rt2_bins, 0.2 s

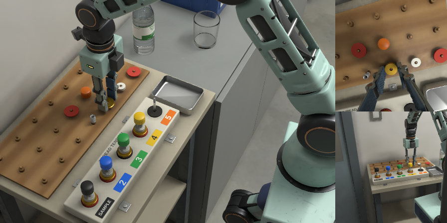R 547 -48 38, 0 0 -100, -13 -99 0, 32. Camera 115 690 961, 22 -62 -76, -94 -35 1

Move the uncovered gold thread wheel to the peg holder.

0 128 128 128 128 128 128 174
